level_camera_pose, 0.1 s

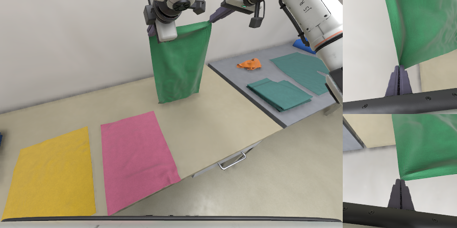R 177 146 646, -35 53 77, -94 -23 -27, 1. L -74 161 531, -35 53 77, 22 85 -48, 2. Base. Head 0 50. Camera 1367, 0 77 64, 100 0 0
R544537412465553577406477473001 L481540383465553577522585452002 B500500500 E500500

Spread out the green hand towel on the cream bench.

R546541409466555576406481472000 L482544381466555576523583450000
